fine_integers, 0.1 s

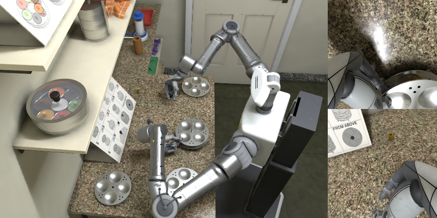R 545 -36 939, -28 60 -75, 87 -18 -47, 13, tips 15 30 134, 16 72 135, 7 47 80, -11 43 71. L 386 191 909, -65 -71 -27, -10 -26 96, 0, tips 17 -38 133, 17 -62 135, 7 -47 78, -11 -44 69. Base. Camera 45 922 2141, 32 -55 -77, -89 -46 -4
54527,-3569,93932,-19831,-13909,-1649,1299,1527,3034,13377,1618,7165,13528,709,4740,7971,-1072,4339,7121,38553,19065,90926,17858,-5858,-5824,0,1664,-3850,13333,1737,-6189,13474,697,-4706,7788,-1076,-4370,6950,0,0,0

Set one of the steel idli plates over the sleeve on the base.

54505,-3550,93978,-19836,-13913,-1650,1295,1590,3123,13378,1601,7139,13528,700,4741,7982,-1071,4338,7130,39387,21035,91458,17845,-5868,-5835,0,1668,-4268,13223,1799,-5809,13341,698,-4703,7686,-1075,-4380,6848,1,1,0
